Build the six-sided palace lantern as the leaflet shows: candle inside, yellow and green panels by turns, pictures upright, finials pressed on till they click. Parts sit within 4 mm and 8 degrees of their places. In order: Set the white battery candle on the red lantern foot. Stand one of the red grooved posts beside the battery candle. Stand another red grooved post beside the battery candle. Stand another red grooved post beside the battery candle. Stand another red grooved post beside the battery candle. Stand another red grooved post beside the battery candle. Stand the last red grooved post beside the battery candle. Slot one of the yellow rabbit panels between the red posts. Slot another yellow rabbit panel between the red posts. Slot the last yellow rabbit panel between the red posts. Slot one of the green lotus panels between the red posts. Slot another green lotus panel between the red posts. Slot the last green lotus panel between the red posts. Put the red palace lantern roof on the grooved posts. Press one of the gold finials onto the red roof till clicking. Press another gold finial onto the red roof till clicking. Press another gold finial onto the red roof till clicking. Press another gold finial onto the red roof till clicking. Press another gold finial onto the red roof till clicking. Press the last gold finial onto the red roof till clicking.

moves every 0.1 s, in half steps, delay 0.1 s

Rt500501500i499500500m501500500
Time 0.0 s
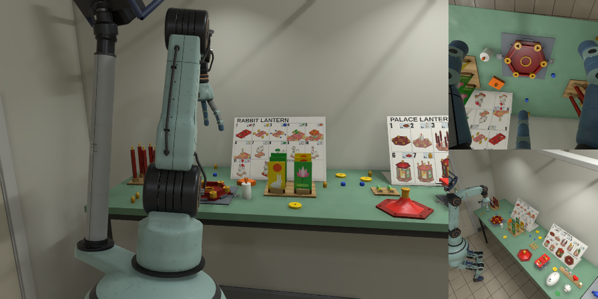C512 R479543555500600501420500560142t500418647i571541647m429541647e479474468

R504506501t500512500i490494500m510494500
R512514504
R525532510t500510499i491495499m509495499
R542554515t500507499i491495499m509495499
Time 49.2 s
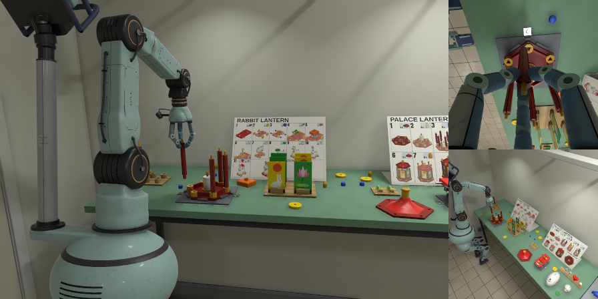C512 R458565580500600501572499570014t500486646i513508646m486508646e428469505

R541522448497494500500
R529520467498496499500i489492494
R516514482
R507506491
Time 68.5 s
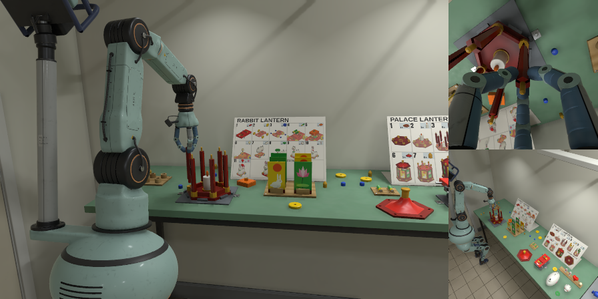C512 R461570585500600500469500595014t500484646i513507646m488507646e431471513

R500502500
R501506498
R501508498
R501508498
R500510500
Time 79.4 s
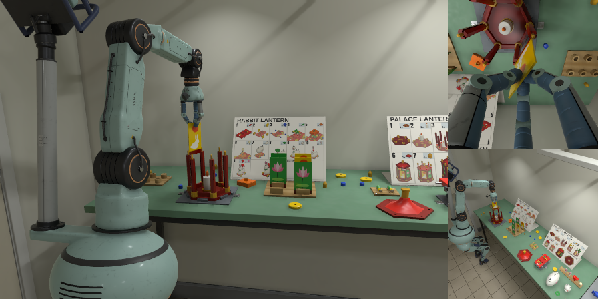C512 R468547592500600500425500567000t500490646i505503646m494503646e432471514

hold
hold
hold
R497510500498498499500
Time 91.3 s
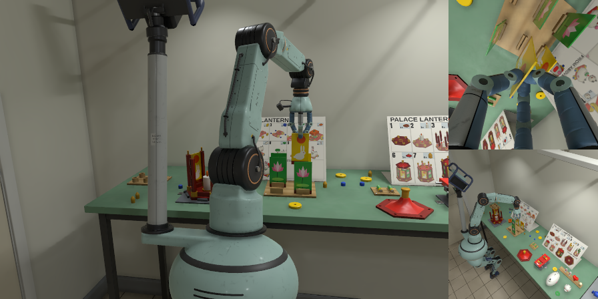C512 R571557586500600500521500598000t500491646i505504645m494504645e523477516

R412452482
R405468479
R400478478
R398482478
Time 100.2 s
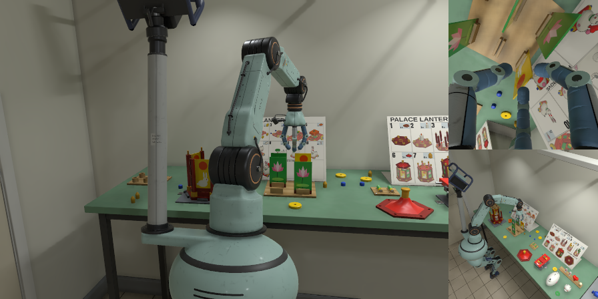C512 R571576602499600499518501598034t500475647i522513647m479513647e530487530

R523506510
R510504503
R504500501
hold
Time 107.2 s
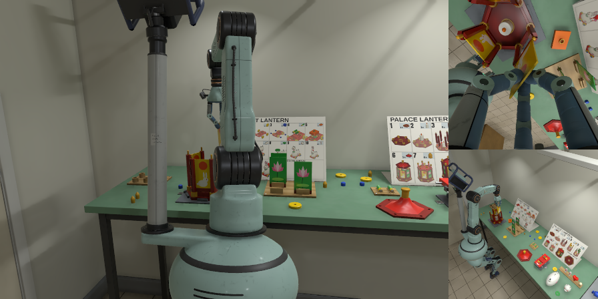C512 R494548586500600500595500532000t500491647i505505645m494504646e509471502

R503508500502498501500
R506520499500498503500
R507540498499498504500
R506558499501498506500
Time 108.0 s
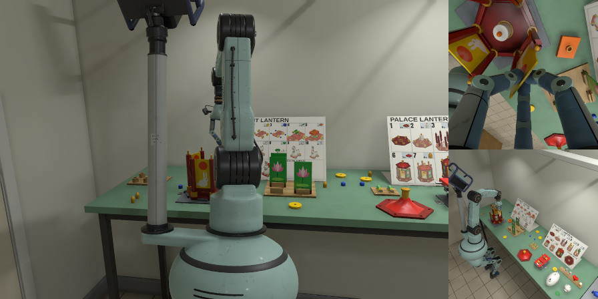C512 R495566586496600500594504534000t500491647i505505645m494504646e509472505

R501552498
R501536498
R501524498
R500514500
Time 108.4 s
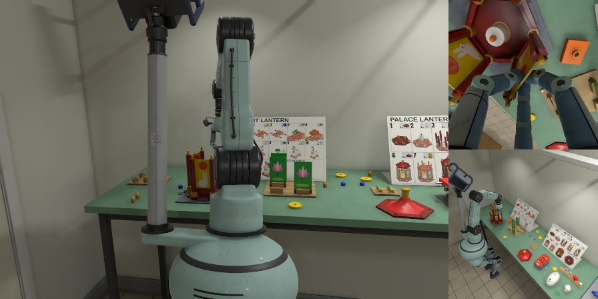C512 R495577586496600500594504534000t500491647i505505645m494504646e508473510

R500506500
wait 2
Rt500511494i489492492m512492492
Rt500504499i496497498m504497498
Rt500499500i501501500m499501500
Rt500497500i503502500m497502500
Rt500495499i504502499m496502499
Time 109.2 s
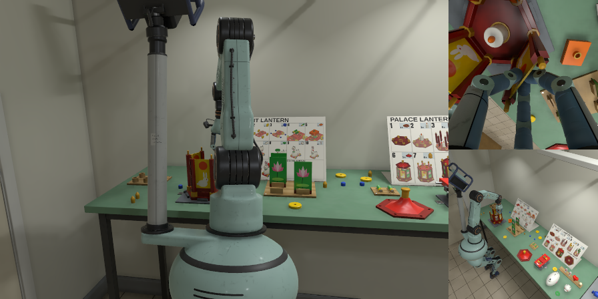C512 R495578586496600500594503533002t500490647i506506646m493505647e508474510

R500498500t500484499i513506500m487507500
R500490500t500486499i513506501
R504478501t500492500m490505501
R516466502500492500500i505502501
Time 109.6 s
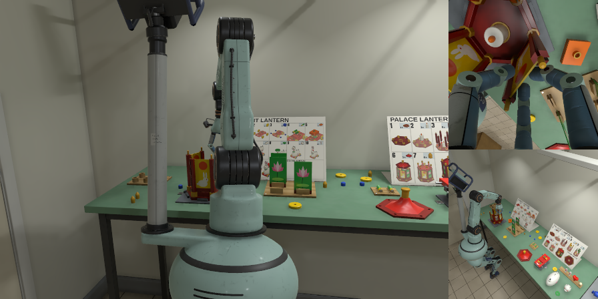C512 R496576586496600500594503534029t500475646i518511646m482512646e508473509

R532462505498482499500
R551476507498474499500m499500500
R565494508500468500500
R566506506501466498500
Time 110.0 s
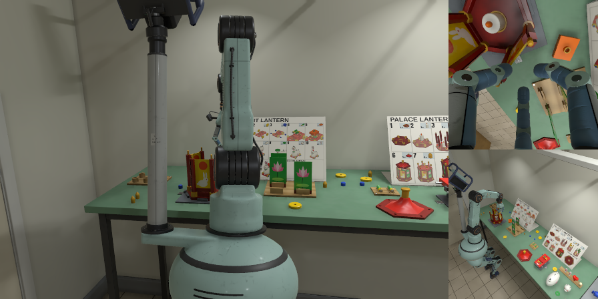C512 R502570587497600500589503545034t500475647i521512646m479513647e509473508

R561508507500464497500
R558508507500464497500
R556508506501464498500
R555508505501464498500
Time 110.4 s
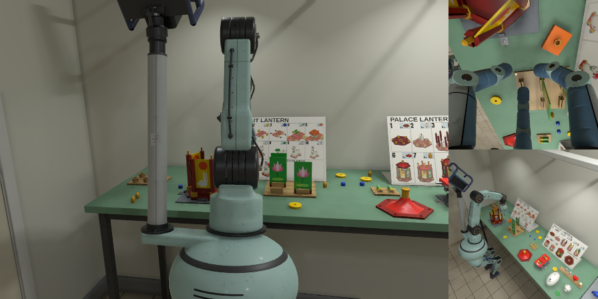C512 R516572588497600499575503567034t500475647i521512646m479513647e511474510

R553508506501464498500
R553510506501466498500
R556510506500466497500
R559508506500464497500
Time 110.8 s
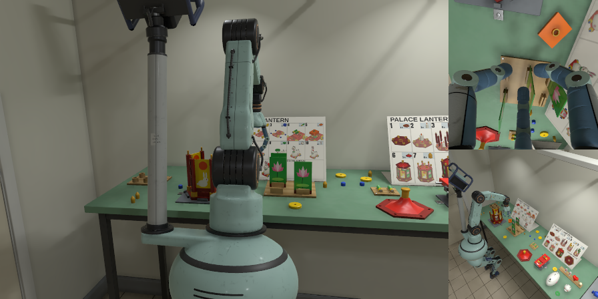C512 R528574589498600499554502584034t500475647i521512646m479513647e513475513

R563510507501464498500
R565510508501466498500
R565510508501470498500
R555508505501478498500
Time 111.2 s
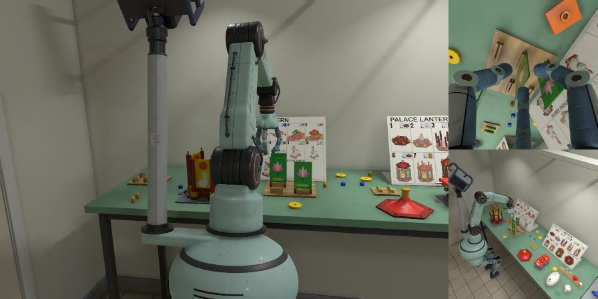C512 R542575591499600499529501596034t500475647i521512646m479513647e517477517

R540506504501488498500
R523504503501494498500
R512502501
hold
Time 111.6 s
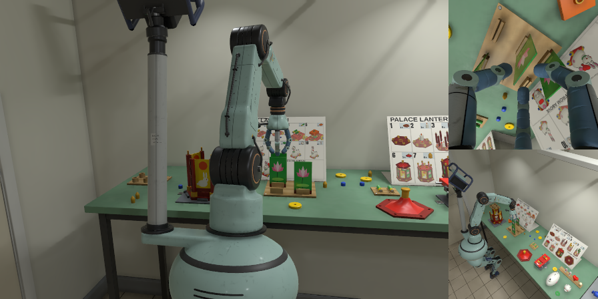C512 R551577592500600500518500598034t500475647i521512646m479513647e520478519

R500500500
hold
hold
R498508503500504500500t500505500i496498500m504497500
R496516505
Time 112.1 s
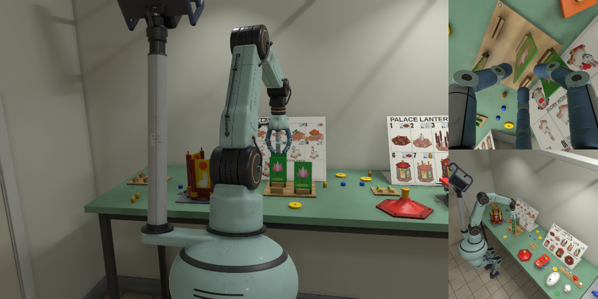C512 R552577592500600500518500598033t500475647i521512646m479513647e520478519

R498526503500504500500t500505500i496497500m504497500
R499530502t500505500i496497500m505498500
R499526502500502500500t500505500i496497500m505498500
R499518502t500505500i496498500m505497500
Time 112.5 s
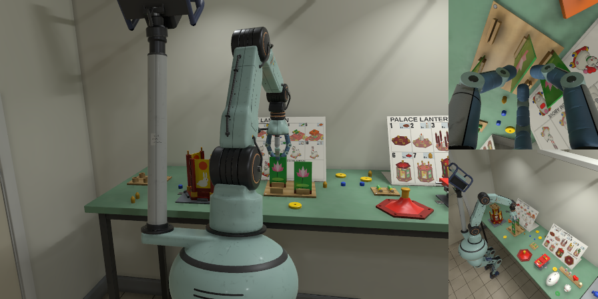C512 R551583593500600500521500598019t500483647i515509647m485509647e521480522

Rt500505500i496498500m505497500
Rt500505500i496498500m505497500
Rt500505500i496497500m505497500
Rt500505500i495497500m505497500
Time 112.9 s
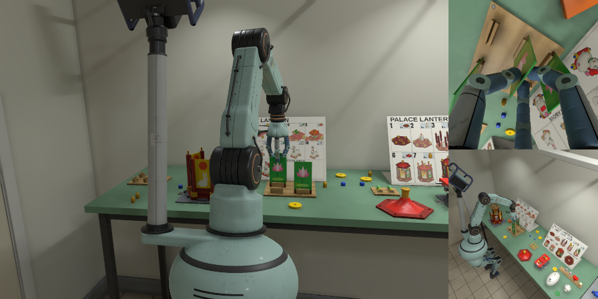C512 R551584593500600500521500598007t500489647i511506647m490506647e521480523

Rt500501500i495497500m501499500
Rt500500499i495497499
Rt500503499i498498499m503498499
Rt500509496i494496496m509494495
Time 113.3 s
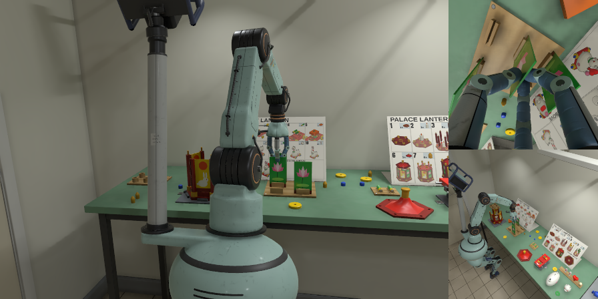C512 R551584593500600500521500598004t500489647i507505647m491505647e521480523

R500490500t500514493i488492491m516490490
R500476500t500516491i483489488m518488487
R498450499i483489488
R496428499
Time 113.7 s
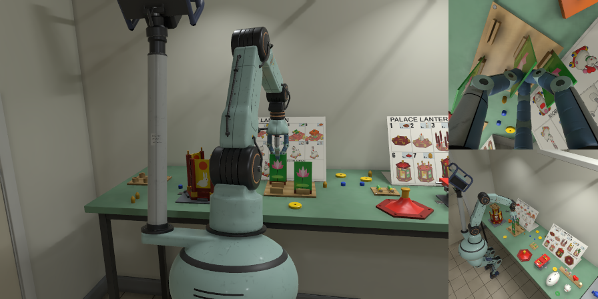C512 R551581593500600500521500598000t500491647i506504646m495504646e521480522

R482420496500508500500
R464422494499516502500
R440432489499520502500
R423444485500526500500
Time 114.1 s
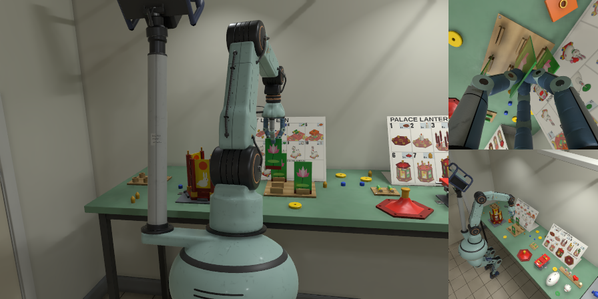C512 R545564591500600500529500596000t500491647i506504646m495504646e517476515

R411448484500532500500
R412452482497532500500
R414452483499534502500
R416454485500536500500
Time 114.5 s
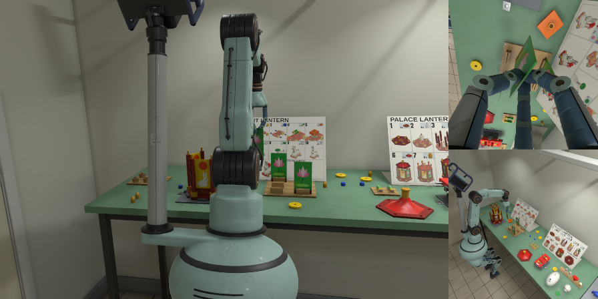C512 R526552588501600500550500586000t500491647i506504646m495504646e512472505

R417454486499536502500
R417454486499536502500
R417458486499536502500
R414462483502536501500
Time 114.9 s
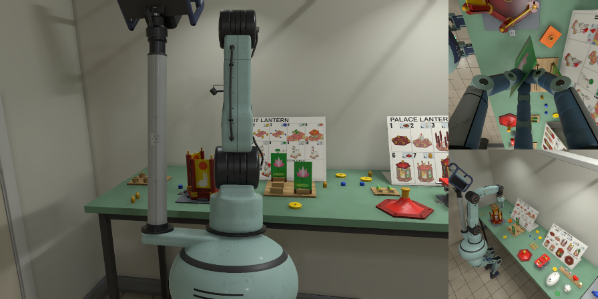C512 R508542585501600500572500570000t500491647i506504646m495504646e510470499

R407474483502536501500
R405486481499534502500
R402496482499532502500
R400502482499530502500
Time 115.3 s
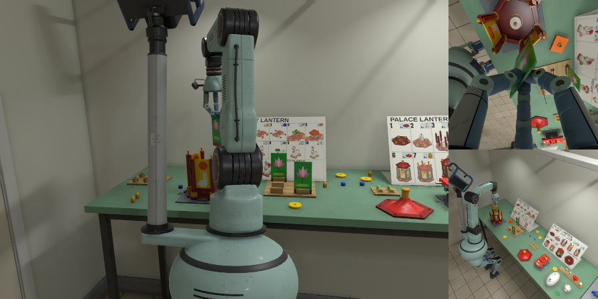C512 R488537581501600500587499549000t500491647i506504646m495504646e510470497

R407506483499526502500
R418506484500520503500
R439504487500514503500
R461502492499508502500
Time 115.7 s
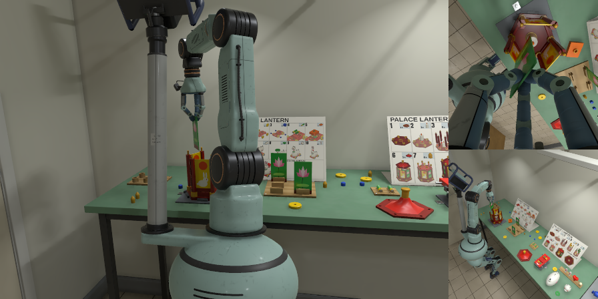C512 R469538577501600500595499533000t500491647i506504646m495504646e508470500

R477502497
R488502499
R496502499
hold
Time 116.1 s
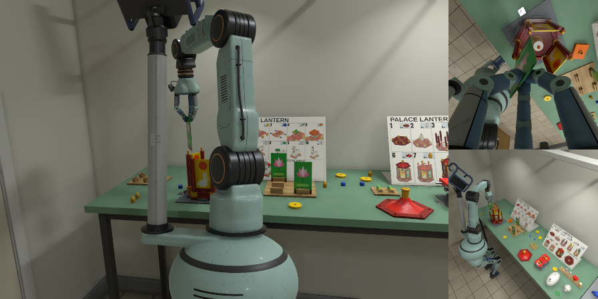C512 R465538577500600500595500530000t500491647i506504646m495504646e507471501

R500500500
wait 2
R500504500
R498506499
R498508499
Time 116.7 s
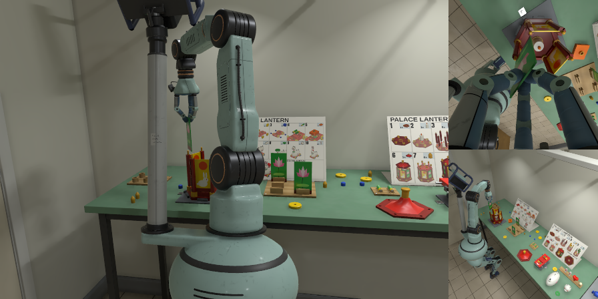C512 R465539576500600500595500530000t500491647i506504646m495504646e507471501

R498508499
R500510500
R500510500
R501510498
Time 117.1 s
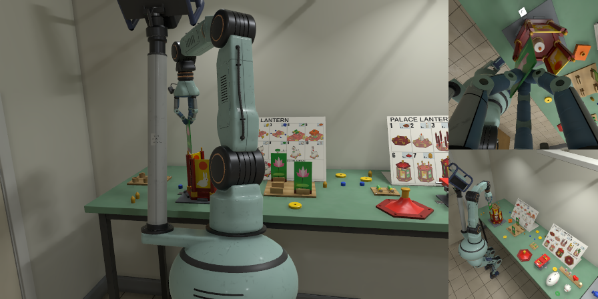C512 R464541576500600500595500530000t500491647i506504646m495504646e507471501

R501510498
R500510500
R499510502
R500512500
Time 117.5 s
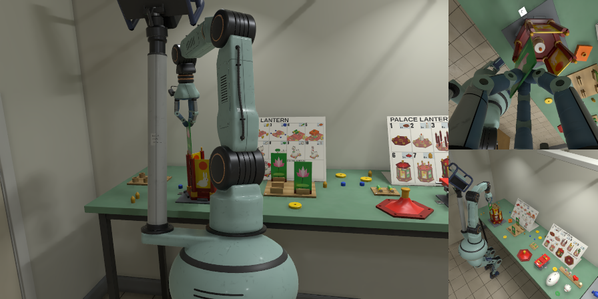C512 R464543576500600500595500530000t500491647i506504646m495504646e507471501

R501510498
R500510500
R500510500
R500512500
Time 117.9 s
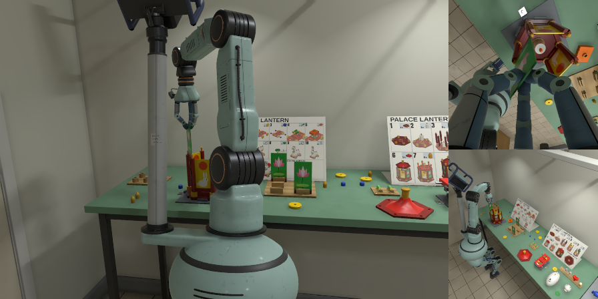C512 R464546576500600500595500530000t500491647i506504646m495504646e507471502

R500510500
hold
hold
hold
R500510500
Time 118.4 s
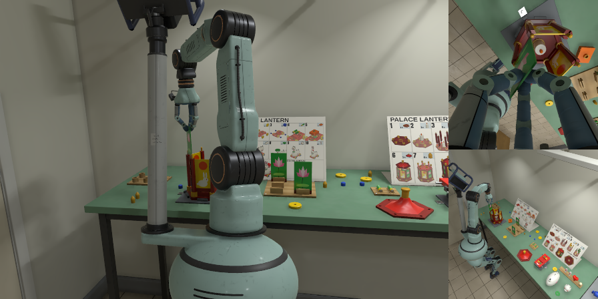C512 R464547576500600500595500530000t500491647i506504646m495504646e507471502

R500522500
R502540501
R502556501
R500570500
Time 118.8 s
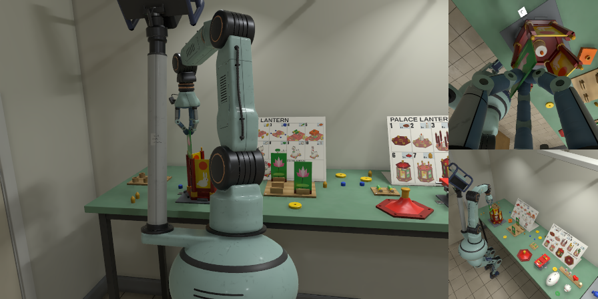C512 R464552576500600500595500530000t500491647i506504646m495504646e506471503

R500576500
R500576500
R501566498
R501550498
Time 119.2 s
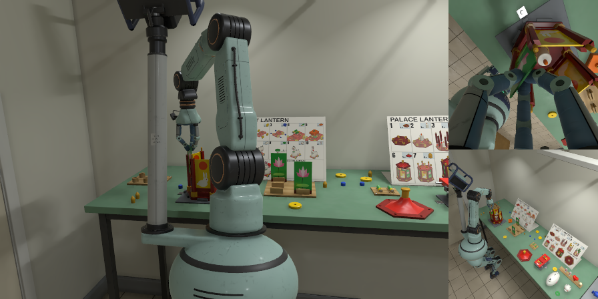C512 R464568577500600499595500530000t500491647i506504646m495504646e504472507

R500538500
R500524500
R500514500
R500506500
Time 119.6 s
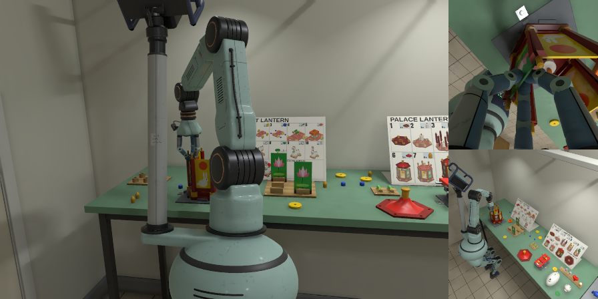C512 R464577576500600500595500530000t500491647i506504646m495504646e502474511

hold
hold
R500502500499500502500t500508497i492495495m509494495
Rt500500501i499500500m501500500
Rt500498500i502501500m498501500
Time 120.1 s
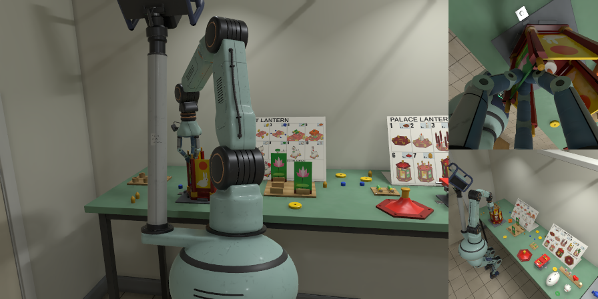C512 R464578576499600500595501530000t500491647i506504646m495504646e502474511

Rt500496499i503502500m496502500
R500500500t500490498i508504499m491505499
R500496500t500484499i513507500m486507500
R502488501t500489500
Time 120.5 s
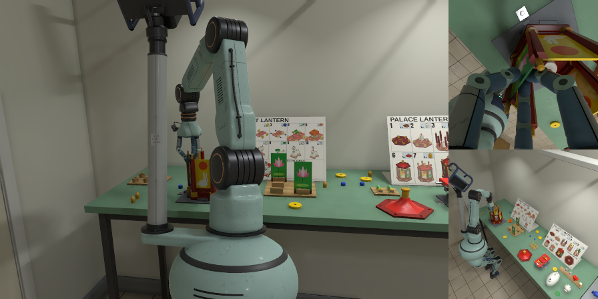C512 R464578576499600499595501530010t500485647i510507646m490507646e502474511

R504476501t500495500
R518460506500494500500i504501500
R536450513500488500500t500501500
R563458524500480500500i501500500
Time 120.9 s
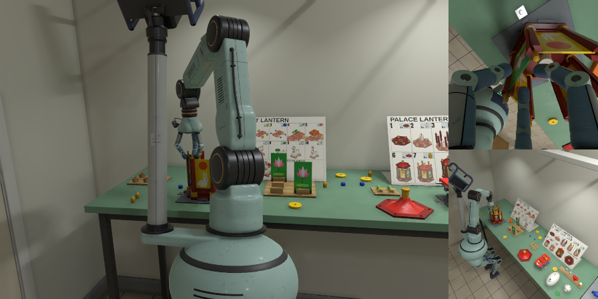C512 R466573577499600499595501532034t500474646i521512646m479513647e504473508

R585472531500474500500
R594482536500470500500
R596488537501466498500
R596496537501464498500
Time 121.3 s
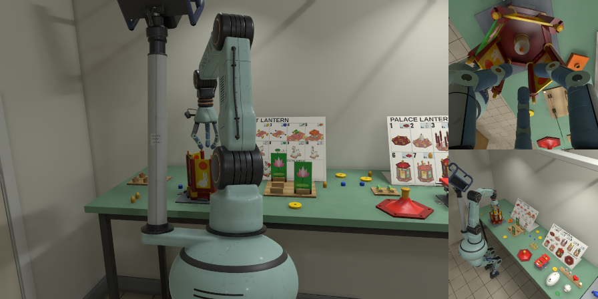C512 R483566583499600499587502549034t500475646i521512646m479513647e507472506

R595504534500464497500
R591512533501464498500
R590518535501462498500
R588520534501462498500
